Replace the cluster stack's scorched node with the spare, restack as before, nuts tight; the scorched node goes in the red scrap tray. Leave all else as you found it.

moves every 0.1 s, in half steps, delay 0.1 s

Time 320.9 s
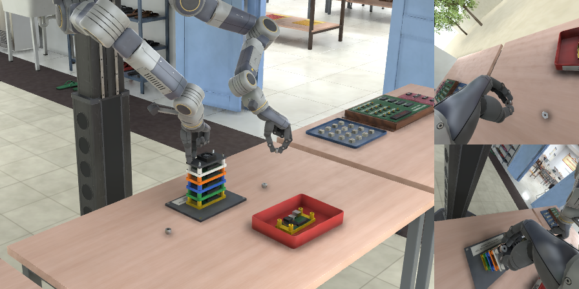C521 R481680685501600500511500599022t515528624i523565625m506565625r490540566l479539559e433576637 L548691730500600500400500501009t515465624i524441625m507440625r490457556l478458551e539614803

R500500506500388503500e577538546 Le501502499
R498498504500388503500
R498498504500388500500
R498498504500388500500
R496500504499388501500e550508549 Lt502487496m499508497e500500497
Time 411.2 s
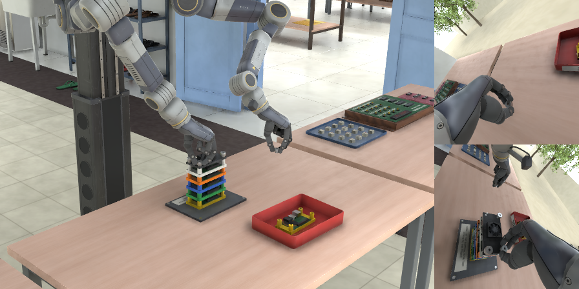C521 R488680678500600500597500523009t515534624i523557625m506557625r490542556l478541551e432565638 L549691730500600500400500501009t515467624i524444626m506442625r490457556l478458551e547599792

R499498499499516499500e506502503
R500498500499518499500
R500498500500528500500e500514497
R501498499501562499500e495546489
R501498499500596500500i499494498m500497498r500501499
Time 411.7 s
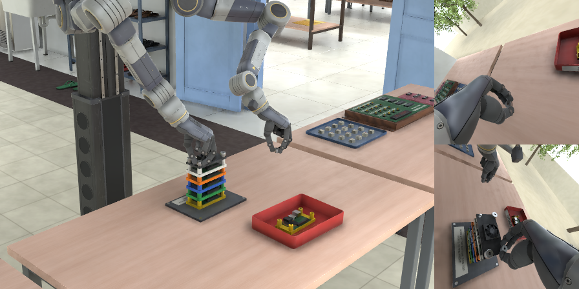C521 R488680678500600500600500503009t515533624i523557625m506557625r490542556l478541551e433567638 L549691730500600500400500501009t515467624i524444626m506442625r490457556l478458551e547599792

R499498499499610501500
R500498500500612500500e535598516
R500498500499612499500
R499498499500612500500
R497498500500608500500e537576539
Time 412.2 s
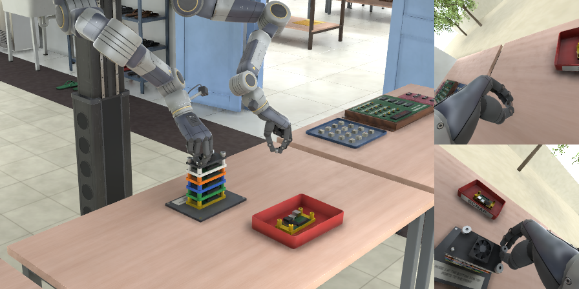C521 R489680677500600500558500419009t514533624i523556625m506558624r490543556l478541551e440589640 L549691730500600500400500501009t515467624i524444626m506442625r490457556l478458551e547600792

R497498500499594501500e537548539
R497498500499556501500
hold
hold
hold
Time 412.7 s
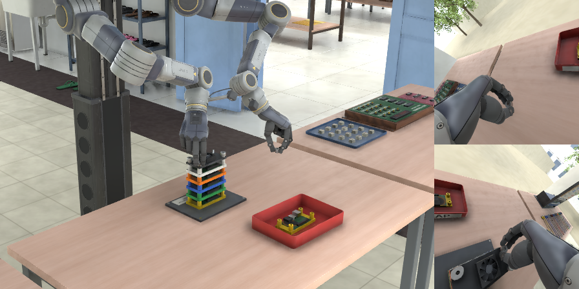C521 R489680677500600500496500400009t514533624i523557625m506558625r490543556l478541551e447601648 L549691730500600500400500501009t515467624i524444626m506442625r490457556l478458551e547599792

Rt501506498i499497499m500498499
R497498500500496500500t499500500i500501500m500501500
R497498500500490500500t500498500i500502500m500502500
R497498500499478499500t500497500i500503500m500503500e496486493
R497498500499442499500t500496500i500503500m500504500e486464480
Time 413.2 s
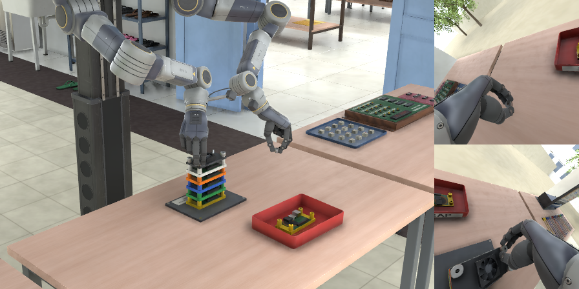C521 R489680677500600500499500400012t514532624i524558625m506559625r490543556l478541551e446601647 L549691730500600500400500501009t515467624i524444626m506442625r490457556l478458551e547599792

R497500500500408500500e472438465
R497500500500392500500t501499500i500504500m500503500r500499502l500499501e458426459
R497498500500388500500i500504500r500498506l501498505e433438453
R496498501501388501500r500499504l500499504e413454453
R496498501501388499500r500499507l500499503
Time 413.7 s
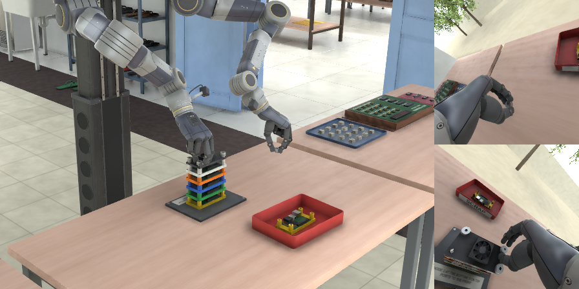C521 R489680677500600499573500431020t515528624i524564625m506564625r490541558l478540553e437586639 L549691730500600500400500501009t515467624i524444626m506442625r490457556l478458551e547599792

R497498500501388499500l500500502e451426483 L497498500
R500498500501388499500
R500498500501388499500r500500502l501500502
R500498500500388500500
R500498500500388500500l500500502
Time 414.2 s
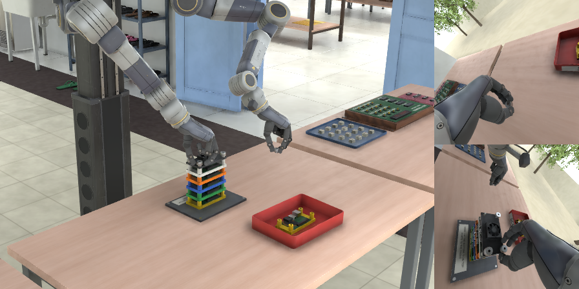C521 R488680677500600500598500520021t515529624i524565625m506564625r490540565l478540557e426570635 L549691729500600500400500501009t515467624i524444626m506442625r490457556l478458551e547599792

R501498501501388499500l500500502e532514511
R500496503503388500500e518550499
R497498503501388501500e517578498
R496502498499388501500m501502501e539574512
R496502498499388501500e562560530 Le500500497
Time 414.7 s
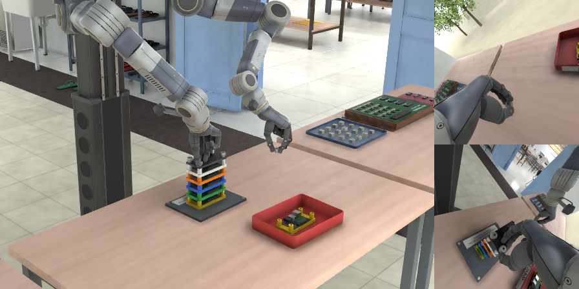C521 R489679678501600500519500598021t515529624i524565625m506564624r490540566l478539559e433576637 L549691729500600500400500501009t515467624i524444626m506442625r490457556l478458551e547599792

R497498503499388501500
R500498506499388501500
R500498506500388500500
R498498507501388501500e560522554
R498500504499388501500
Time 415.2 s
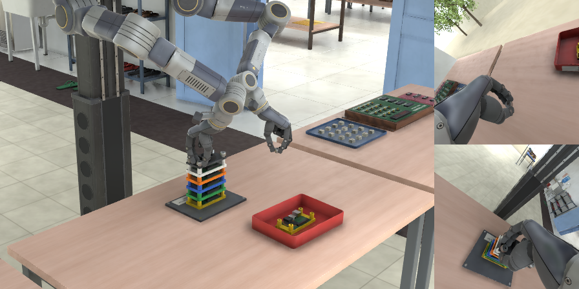C521 R488680677501600500424501565022t515529624i524565625m507566625r490540566l478539559e451584648 L549691730500600500400500501009t515467624i524444626m506442625r490457556l478458551e547599792

R497500503499388501500
R497498503500388500500
R496500501500388500500e523486527 Le500502497
R497500500500390500500
R499498501500400500500e507488507
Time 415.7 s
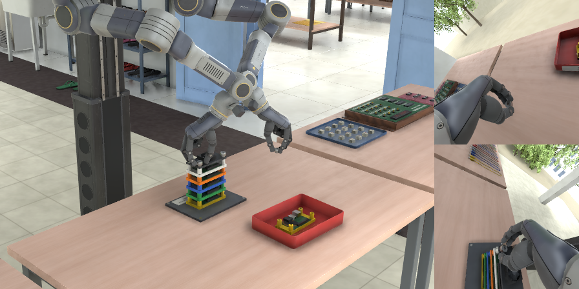C521 R489680677500600500403500474022t515529624i524565625m507566625r490540566l478539559e462583659 L549691730500600500400500501009t515467624i524444626m506442625r490457556l478458551e547599792

R497498500499440499500
R496500501499480499500
R497500500500498500500
hold
hold
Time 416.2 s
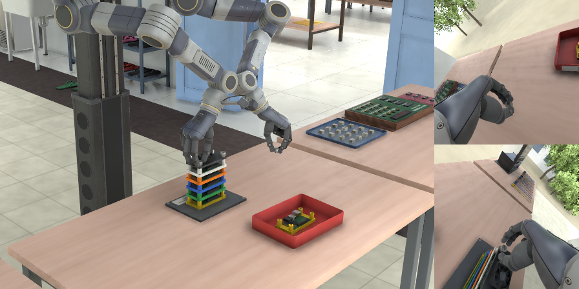C521 R488680677500600500434500425022t515529624i524565625m507566625r490540566l478539559e462581660 L549691730500600500400500501009t515467624i524444626m506442625r490457556l478458551e547599792

hold
hold
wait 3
R497500500t500504500i500496500m500495500
R497502500500502500500
R496500501500504500500i500496501m500495500
